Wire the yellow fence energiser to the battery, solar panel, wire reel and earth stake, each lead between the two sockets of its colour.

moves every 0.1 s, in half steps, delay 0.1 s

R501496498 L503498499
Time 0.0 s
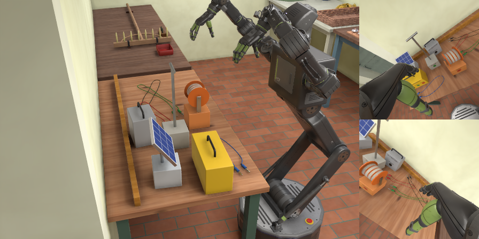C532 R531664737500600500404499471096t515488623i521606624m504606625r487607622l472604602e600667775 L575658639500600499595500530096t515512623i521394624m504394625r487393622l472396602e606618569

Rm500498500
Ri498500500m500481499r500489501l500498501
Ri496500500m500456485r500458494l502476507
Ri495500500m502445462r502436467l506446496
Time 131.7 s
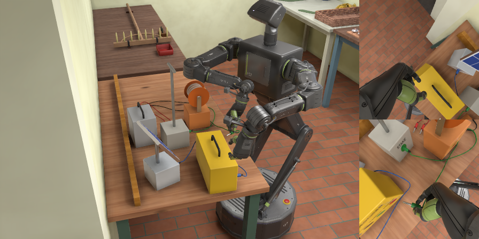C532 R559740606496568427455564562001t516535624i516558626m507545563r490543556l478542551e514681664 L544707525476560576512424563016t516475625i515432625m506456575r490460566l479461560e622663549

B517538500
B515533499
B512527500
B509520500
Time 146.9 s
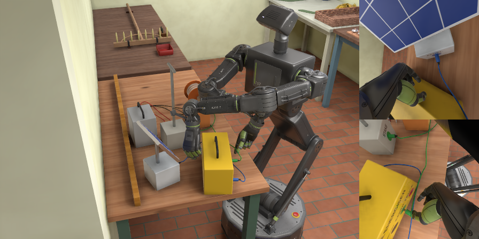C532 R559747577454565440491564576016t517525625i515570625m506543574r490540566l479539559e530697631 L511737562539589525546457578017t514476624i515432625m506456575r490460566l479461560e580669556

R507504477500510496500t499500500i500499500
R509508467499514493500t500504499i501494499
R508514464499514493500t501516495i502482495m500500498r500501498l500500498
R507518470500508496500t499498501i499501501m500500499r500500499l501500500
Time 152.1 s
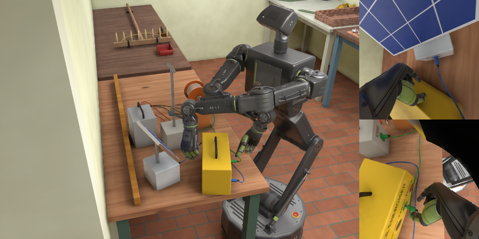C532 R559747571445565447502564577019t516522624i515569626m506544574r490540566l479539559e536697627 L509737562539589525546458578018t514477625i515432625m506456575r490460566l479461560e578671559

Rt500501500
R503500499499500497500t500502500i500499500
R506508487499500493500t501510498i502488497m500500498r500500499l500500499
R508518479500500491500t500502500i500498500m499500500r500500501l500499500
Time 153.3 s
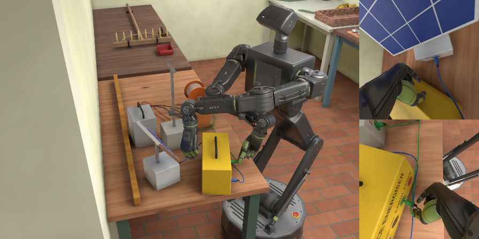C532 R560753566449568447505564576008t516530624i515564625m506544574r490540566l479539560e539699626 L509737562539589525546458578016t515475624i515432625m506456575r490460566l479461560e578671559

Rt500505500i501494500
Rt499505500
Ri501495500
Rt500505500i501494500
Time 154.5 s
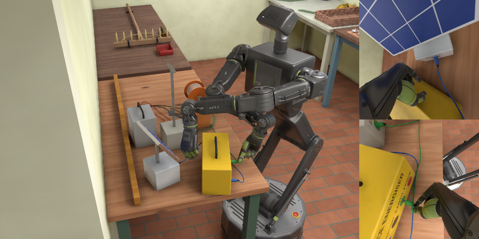C532 R561753566449568447505564576000t515539625i516554626m506544571r490540564l479539558e539699626 L509737562539589525546458578016t515475624i515432625m506456575r490460566l479461560e578671559

Rm500500497r500500497l500500498
Rt507544473m500500497r500500497l500500498
Rm500500497l500500498 L505498503
R497498501i510455470m500500497r500501497l500501498 L517498501
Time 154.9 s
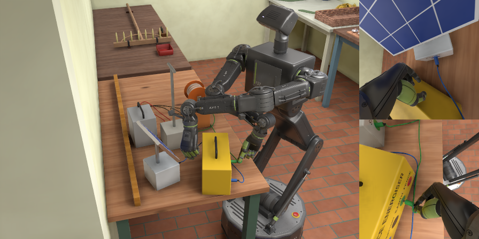C532 R560753566449568447505564576000t515539625i516555626m506544568r490540560l479539555e539699626 L509737562539589525546458578016t515475624i515432625m506456575r490460566l479461560e578671559

R493498501m500500497l500501498 L525496499e515484478
R488500503 L525496499
R481500502m500501498r499501499l500501499 L520496500
R476500504l500501499 L519500502
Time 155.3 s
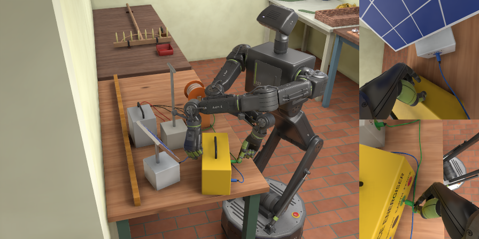C532 R560753566450568446505564576000t515539625i516555626m506544564r490541558l479540552e538699626 L513737562538589525546458578015t517474624i515432625m506456575r490460566l479461560e581668555

R473498505r500501499 L521502501t494505501
R471498504r500501499l500501499 L526504501t490507502
R468500502 L530504501t488510502
R468500502t509542474r500501499 L532508502499500497500t485513502
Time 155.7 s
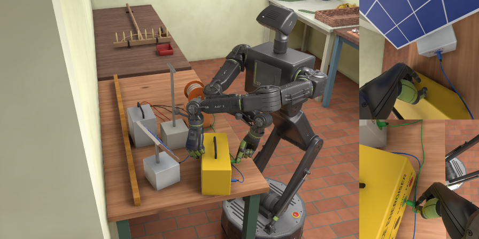C532 R557752566451568446506564576000t512541624i516556626m506545563r490542557l478541551e536699627 L515736562538589525546458578008t524467622i515432625m506456575r490460567l479461560e583667552

R468500502r500501499 L531512504t483516502
L528514502t481518502
Lt478520502
L521518503t476521502
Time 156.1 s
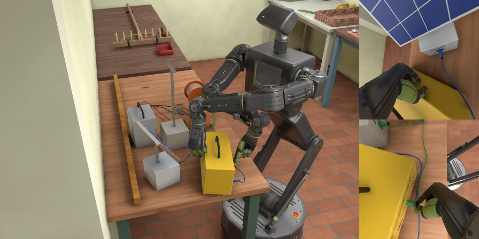C532 R556753567452569446506564576000t509543623i516557627m506545563r490543556l478542551e535699628 L517735561537589525546459578006t524466622i515432625m506456575r490460566l479461560e585665550

Ri511452469 Lt475522501
Rt512539476 Lt473523500
R473496501 L523514502t472525499
R471496502 L530514503t470526499
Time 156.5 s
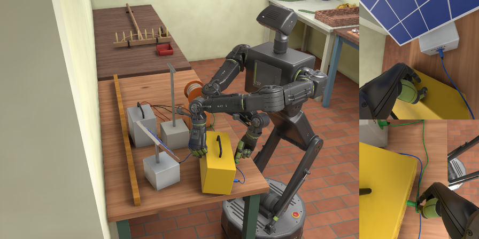C532 R555753567451569446506564576000t509544623i516558627m506545563r490543556l478542551e535699628 L517735561537589526546458579008t523467623i515432625m506456575r490460566l479461560e585666550

L531516504t468527498
Lt467529498
Lt466530498l501500500
L525522503t466531497
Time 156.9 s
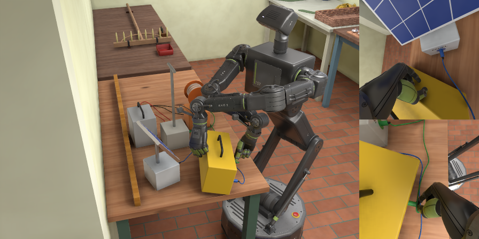C532 R555753567452569446506564576000t509545622i515559627m506545563r490543556l478542551e534699629 L518734561536590526545459579009t523468622i515432625m506456575r490460566l478461559e586665549

Lt465531497
R473494501 Lt465531496
R471494502 L532522502t464532495l501500501
R468494502 L535524501
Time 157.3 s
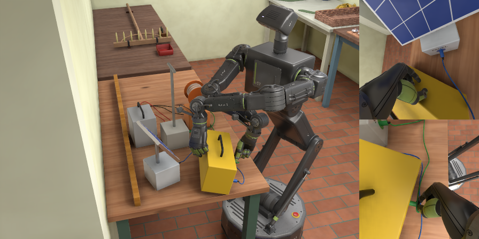C532 R555753567452569446506564576000t509546622i515560627m506545563r490543556l478542551e534699629 L518734562536590526545459579012t521471623i515432625m506456575r490460566l479461559e586665549

R466492502t512536477 L537528502t466530495
Lt470526494
Rt510527482i512446468 Lt473520494
Rt510521486i511449470 Lt480513495
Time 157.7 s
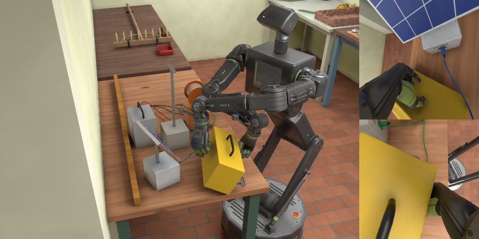C532 R554753567450568447506564577000t510558617i516560627m506547562r490543556l478542551e534699629 L520734561537589527545458579023t507483624i515432625m506456575r490460566l479461560e587664548

Lt482515496
R485498495t511520486i509458475m500499501r500500501 L517516506t486517498
R495498497t509508495i506468484m500500502r500498502l501499503 L508516506t490518499
R500498500t506486505i501492496m500498506r500498506l501497504 L498516508t492518500
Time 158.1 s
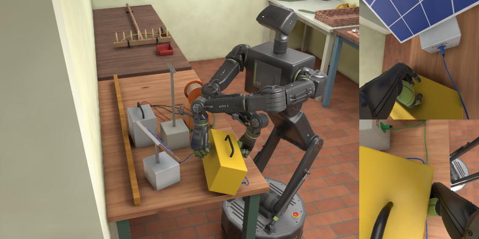C532 R553753567449568447505564577000t508557617i516555626m506547562r490543556l478542551e534698629 L520735561539589526545457578017t502476622i515432625m506456575r490460566l479461560e586665548

R498496499t504469507i498516500m500498508r500498509l501498507 L497512507t494516500
R496494500i498519499 L499506506t498513501
Rt506470506i498521499l500500504 L502502505t501511501
R497492501t507472505i499515499m500500502r500500502 L503502504t503509501
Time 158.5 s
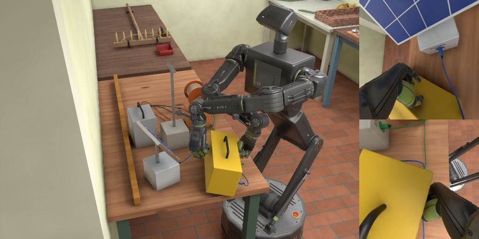C532 R554753568450568447505564577000t511541621i515565625m506545570r490540565l479539558e534699629 L518737562539589525546458578022t506481624i515432625m506456575r490460566l479461560e585667550

R501480507499504502500t508474504m500500502 Lt500509501
R509470513499506506500t506476503m500500502 Lt497510500
R520472514500506509500t502502501i501499501m500499503 Lt494509500
R523478511500506509500t502526495i503483498m500499500r500501498l500500499 Lt493507500
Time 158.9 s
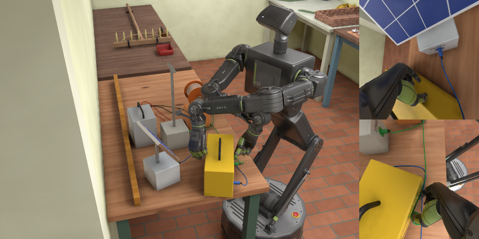C532 R556750569447567448506564576029t516517625i514577624m506545572r490540566l479539559e534698628 L517737562539589525545458578021t516481625i515432625m506456575r490460566l479461560e584667550

Rt503543487i505468492m500500497r500500497l500500497 Lt493504500
R505496504501502503500t504543480i505462485m500500497l501500497 Lt494502500
R501498503t499483504i498508503m500500502r500500502l500500501 Lt494500499
Rt498472506r500500502l500500502 Lt495498499
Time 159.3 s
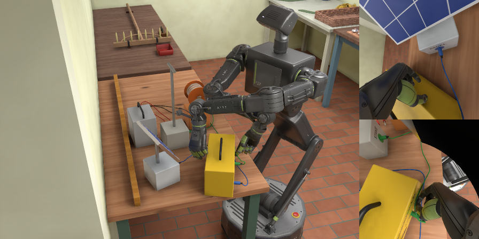C532 R558748570443565449505564577000t516548618i519556621m506544571r490540563l479539556e537697626 L518737562539589525546458578024t514483625i515432625m506456575r490460566l479461560e585667550

Rt498468506 Lt495497499
Rt499481502r500500501l500500501 Lt496496499
Rt500490501 Lt496495499
Rt500496500 Lt497494499
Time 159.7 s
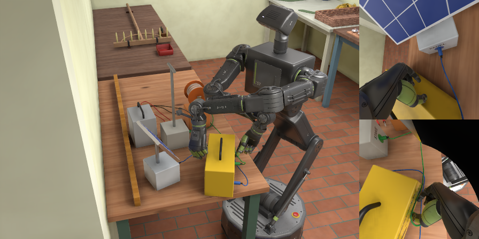C532 R558748571443565450505564577023t514517625i516568625m506544574r490540566l478539559e537697626 L518737562539589525546458578021t513480625i515432625m506456575r490460566l479461560e585667550

Rt501500500 Lt498495499
Rt501502500 Lt499496500
Rt501504500 Lt500498500
Rt500504500 Lt501499500
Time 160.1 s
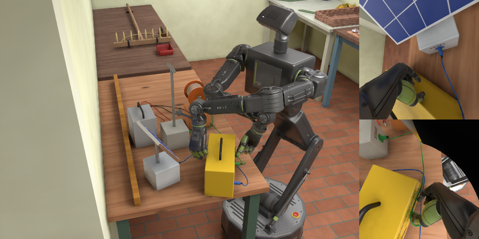C532 R558748570443565449505564577023t515518625i516568625m506544574r490540566l478539559e537697626 L518737562539589525546458578015t512474624i515432625m506456575r490460566l479461560e585667550

Rt500505500 Lt502500500
Rt500504500 Lt503501500
Rt500503500
hold
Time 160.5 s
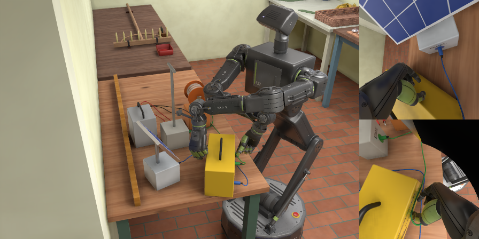C532 R558748570443565449505564577018t515523625i516568625m506544574r490540566l478539559e537697626 L518737562539589525546458578015t514474624i515432625m506456575r490460566l479461560e585667550

hold
R509498500
R514496498
R517496497
R516496499
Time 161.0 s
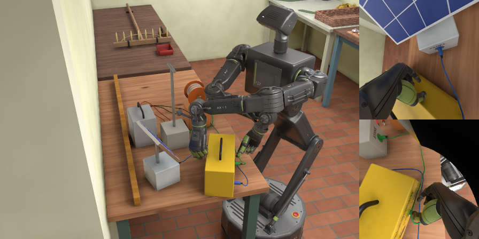C532 R560747570443565450505564577017t515524625i516568625m506544574r490540566l478539559e538697625 L518737562539589525546458578016t515475624i515432625m506456575r490460566l479461560e585667550

R511496501
hold
R499498502
hold
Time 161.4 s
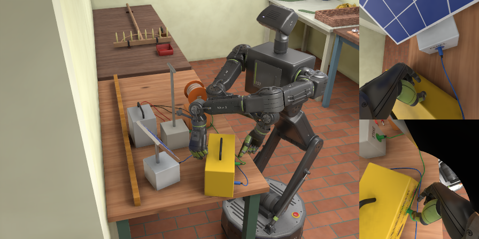C532 R562747569443565450505564577017t515524625i516568625m506544574r490540566l478539559e540697624 L518737562539589525546458578016t515475624i515432625m506456575r490460566l479461560e585667550

hold
hold
R513498502
R524498500
R527498499
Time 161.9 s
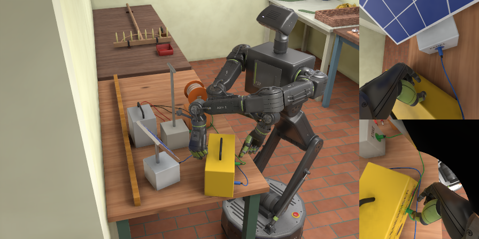C532 R564747569443565450505564577017t515524625i516568625m506544574r490540566l478539559e540697624 L518737562539589525546458578016t515475624i515432625m506456575r490460566l479461560e585667550

R524498500
R514498502
hold
hold
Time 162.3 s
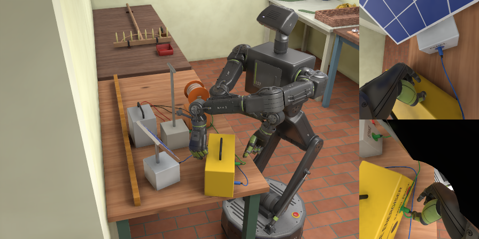C532 R567747569443565450505564577017t515524625i516568625m506544574r490540566l478539559e544698622 L518737562539589525546458578016t515475624i515432625m506456575r490460566l479461560e585667550

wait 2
R490490489497498501500 L487486505
R479482474496494500500 L473472505
R471478468496492500500 L475446506
R471478468496490500500 L485424504
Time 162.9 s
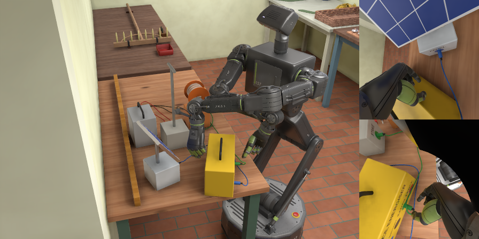C532 R565746566444564447504565576017t515524625i516568625m506544574r490540566l478539559e543696622 L515735562539589525546458578016t515475624i515432625m506456575r490460566l479461560e583667553

R471482477 L492410503e497458516
R469488490498496499500 L497412501e499458515
R470494503498494499500 L499430502e500468513
R472496513500490500500 L501454503
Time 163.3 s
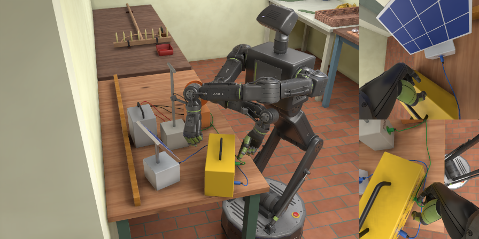C532 R559742560447563444500567575017t515524625i515568625m506544574r490540566l478539559e540693623 L513717562539589525546458578016t515475624i515432625m506456575r490460566l479461560e582658556

R473498520499488502500 L501476503
R470498521499488502500t500501500
R469498523500486500500
R469498523500486500500i500501501
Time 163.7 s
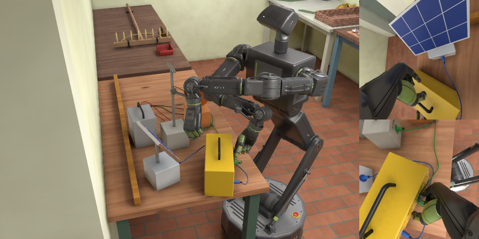C532 R554742563452563439494567574017t515524625i515568625m506544574r490540566l478539559e533692627 L513711562539589525546458578016t515475624i515432625m506456575r490460566l479461560e582655557

R469498523499486502500
R470498521501488503500
R470498521502488501500i501502500
R473498520500488500500
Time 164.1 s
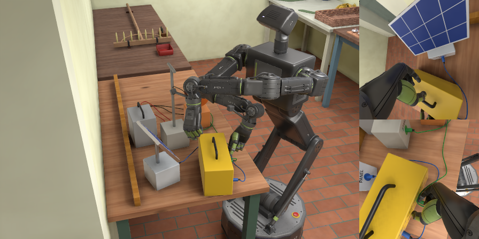C532 R548742566459563434486567573016t515525625i515568626m506544574r490540566l478539559e526691633 L513711562539589525546458578016t515475624i515432625m506456575r490460566l479461560e582656557

R482498514
R492498507501498503500
L501496503
hold
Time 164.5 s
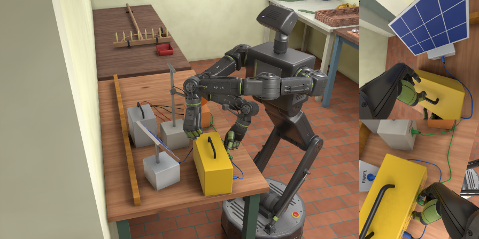C532 R545742569463563432482567572016t515525625i515569625m506544574r490540566l478539559e522690637 L512711562539589525546458578016t515475624i515432625m506456575r490460566l479461560e582656557

R501496503 L504496502
R505486504 L519492493501498503500
R513474506 L538484485499496506500
R520464505496496500500 L562472472498494510500
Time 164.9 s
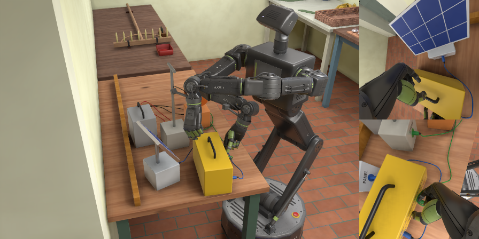C532 R545741569463563432482567572017t515525625i515570626m506544574r490540566l478539559e522690637 L514711561538589525546458578016t515475624i515432625m506456575r490460566l479461560e584655555

R522458504491492500500 L582466463498494513500
R523454502484488501500i500499500 L590462459499494515500e600470428
R525450499478482500500 L593462458498492514500e604472439
R525448494476478500500i500498500 L593462458498492514500e608482445
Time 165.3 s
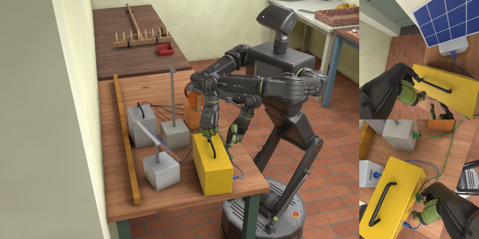C532 R550732569466558426478572566017t515525625i515571626m506544574r490540566l478539559e521686637 L529705553528592526546463581016t515475624i515432625m506456575r490460566l479461560e602648540

R525444490473478501500 L591464457498494514500e611490453
R527442484471476500500 L591464457498494514500
R526442482471476500500 L593464458498494513500
R527442480471476502500 L592462460498494514500
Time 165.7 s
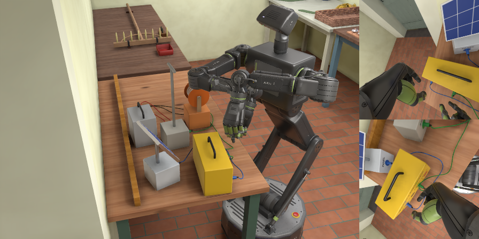C532 R556720566480542411468583546016t515525625i516569626m506544574r490540566l478539559e518682640 L549697543516595525545470584016t515475624i515432625m506456575r490460566l479461560e627646529

R527442480469476501500 L592464460498494514500
R526440482470476499500 L593464458498494514500
R526440482471476500500 L591464457498494514500e610530501
R527442480471476502500 L587466462498494513500e602532509
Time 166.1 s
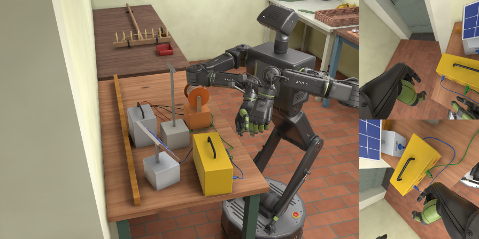C532 R562706560497521402462590520016t515525625i516569626m506544574r490540566l478539559e516679643 L569690534503597525544477586016t515475624i515432625m506456575r490460566l479461560e653651526

R527442480471476502500 L581470465499494511500
R526442479471476500500 L564476473498496508500
R524442478471476500500e492512512 L544482481497498505500
R522448482473478501500e497514507 L521490492498500504500
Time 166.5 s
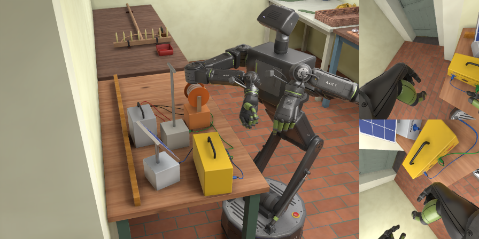C532 R569693555515499401460592493016t515525625i516569626m506544574r490540566l478539559e514678645 L586684526493597524543481588016t515475624i515432625m506456575r490460566l479461560e672659528

R521452483476480500500
R518462486482484500500
R513472491487490500500
R508484497
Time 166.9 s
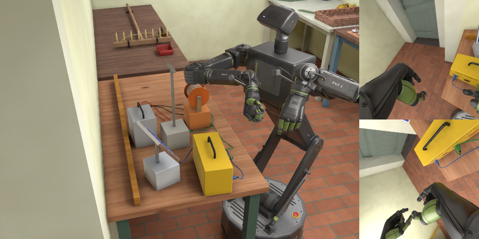C532 R574683551529483406463588472016t515525625i516569626m506544574r490540566l478539559e513680647 L589683524491597523543483589016t515475624i515432625m506456575r490460566l479461560e675660529

R504494502497498501500
hold
L500496504
hold
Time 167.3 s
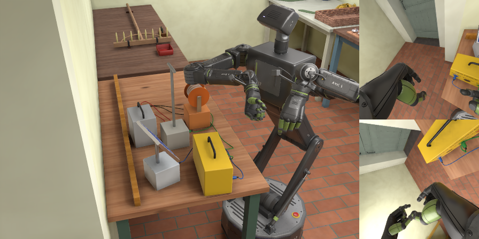C532 R575681550532480407463587468016t515525625i516569626m506544574r490540566l478539559e513680647 L589683524492597523543483589016t515475624i515432625m506456575r490460566l479461560e675660529

hold
hold
hold
L500496504
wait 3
B499498499
B497491497
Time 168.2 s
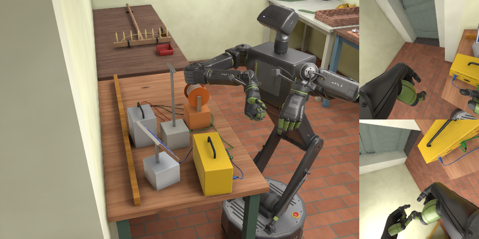C532 R575681550532480407463587468016t515525625i516569626m506544574r490540566l478539559e513680647 L589682524492597523543483589016t515475624i515432625m506456575r490460566l479461560e675660529

B493482495
B489472492
B486463489
B483455487
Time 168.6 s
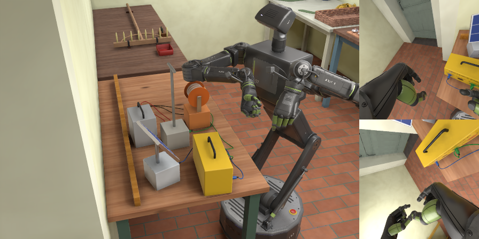C532 R571681560530480407462587469016t515525625i516569626m506544574r490540566l478539559e511680656 L584683534492597523545482588016t515475624i515432625m506456575r490460566l479461560e671660535

B480449486
B478444484
B477440483
B476438482
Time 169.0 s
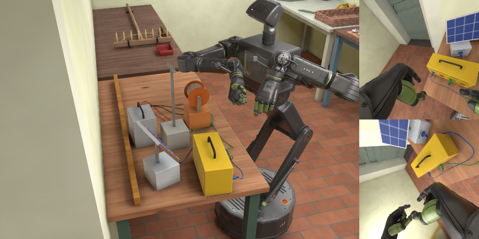C532 R560681587526480405461587471016t515525625i516569626m506544574r490540566l478539559e506680683 L572682560493597524549483586016t515475624i515432625m506456575r490460566l479461560e660660556

B475438482
B475439482
B477441483
B479445484
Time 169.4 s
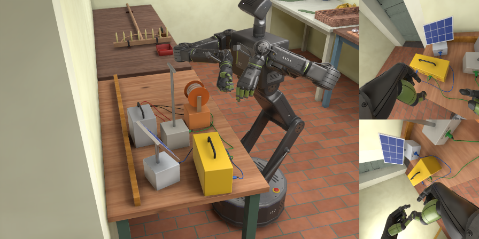C532 R550681619520480404459587473016t515525625i516569626m506544574r490540566l478539559e501680718 L560682592494597524553483583016t515475624i515432625m506456575r490460566l479461560e648660582

B480450485
B483457487
B486465490
B490473493
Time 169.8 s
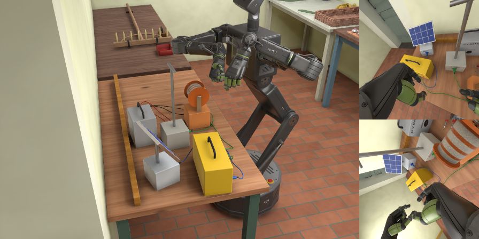C532 R543680644516479404458587474016t515525625i516569626m506544574r490540566l478539559e498680746 L552682617496597524557483581016t515475624i515432625m506456575r490460566l479461560e639660604

B493482495
L502500496
hold
hold
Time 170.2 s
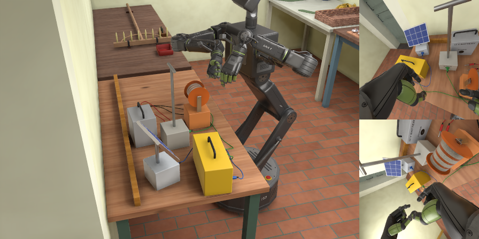C532 R541680652515479403458587475016t515525625i516569626m506544574r490540566l478539559e497680757 L550682624496597524558483580016t515475624i515432625m506456575r490460566l479461560e636660612

hold
hold
hold
hold
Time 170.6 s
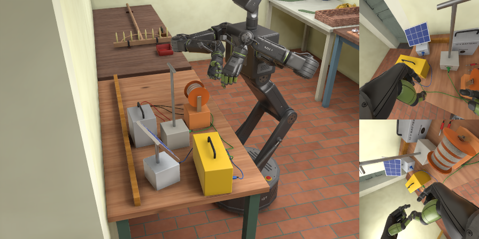C532 R541681650515480403458587475016t515525625i516569626m506544574r490540566l478539559e497680756 L550682623496597524558483580016t515475624i515432625m506456575r490460566l479461560e636660612

hold
hold
R502498501 L502498501
R501496503
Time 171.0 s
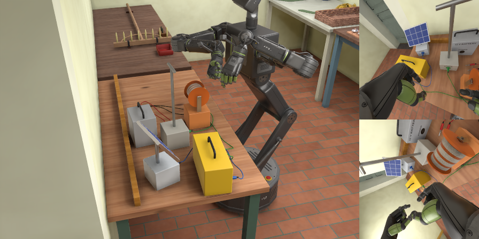C532 R541681651515480403458587475016t515525625i516569626m506544574r490540566l478539559e497680756 L550682623496597524558483580016t515475624i515432625m506456575r490460566l479461560e636660612

R500488504496498500500
R498478504488496501500e496498509
R499466502481496502500e496494509
R501456503477492502500e497492512
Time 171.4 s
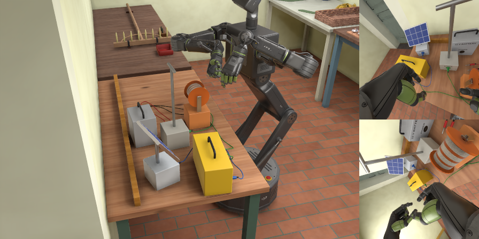C532 R541677651517474405458585469016t515525625i516569626m506544574r490540566l478539559e497680757 L550682623496597524558483580016t515475624i515432625m506456575r490460566l479461560e636660612

R503446504473488505500e494490517
R506440510468484507500e492488523 Le500502500
R512436517464480510500e492488527 Le500504500
R519432525465476512500e491484529
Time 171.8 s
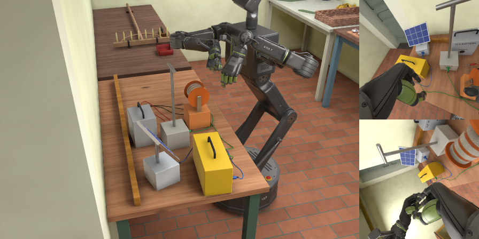C532 R542665652527455415459575448016t515525625i516569626m506544574r490540566l478539559e495677761 L550682623496597524558483580016t515475624i515432625m506456575r490460566l479461560e636660612

R527436533467472518500e491484533
R536442541469466523500e492486536
R545456550474462527500e493484539
R549474556479460534500e494480541
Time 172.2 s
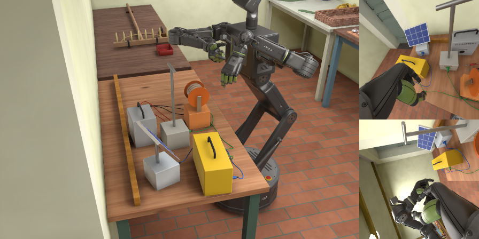C532 R550651660552443436465554423016t515525625i516569626m506544574r490540566l478539559e493674769 L550682623496597524558483580016t515475624i515432625m506456575r490460566l479461560e636660612

R550500562487458541500e494484546
R546522566496460545500e494486550
R537544566505464551500e497482549
R523568564513468557500e499484548
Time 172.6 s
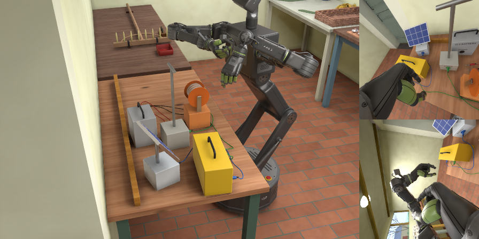C532 R561654674583461460475539411016t515525625i516569626m506544574r490540566l478539559e492669779 L550682623496597524558483580016t515475624i515432625m506456575r490460566l479461560e636660612

R502590561525476560500e501486549
R477598558530486563500e504484548
R452606555535494565500e505480551
R428606554538504565500e508480548
